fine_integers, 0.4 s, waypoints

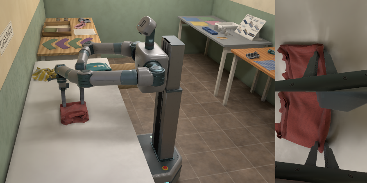R 528 -50 801, 3 38 -92, 11 -92 -37, 19. L 657 -36 800, -1 37 -93, 10 -92 -37, 19. Base. Camera 553 1600 1805, -23 -84 -49, -97 24 4
52769,-5026,80076,-27497,-1390,-695,1902,65688,-3559,80022,-27539,-1466,-197,1922,0,0,0

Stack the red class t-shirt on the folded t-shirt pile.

52693,-4895,79994,-27489,-1401,-744,1874,65691,-3332,79743,-27492,-1468,-190,1896,-3,-3,-4
